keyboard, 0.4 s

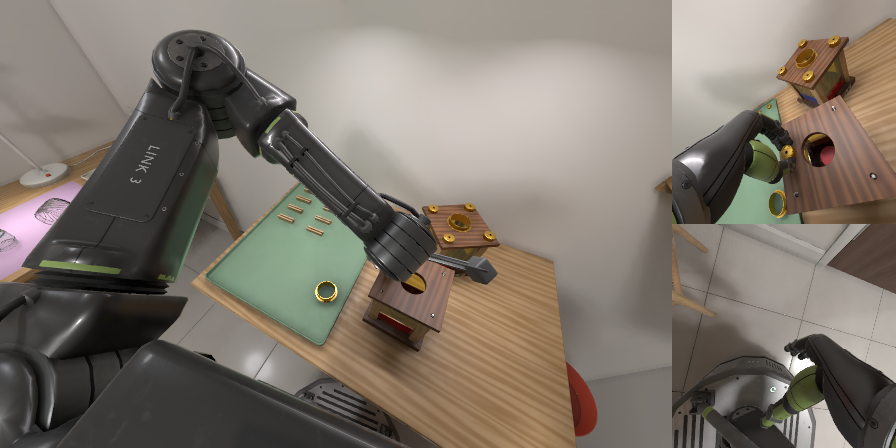R 267 979 -258, -37 77 52, 51 64 -57, 96, tips 15 -12 123, 21 106 124, 4 106 125, -13 107 122, -28 104 102. L 122 407 248, 0 100 -1, -34 -1 -94, 17, tips 15 -31 124, 24 -63 125, 6 -64 125, -10 -40 60, -21 -39 54. Base. Head 19 48. Camera 1424, 0 74 67, 100 0 0

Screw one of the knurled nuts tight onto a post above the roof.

L> d16 r15 w32 x15 ring 0 -1 -3 little -1 -1 -2
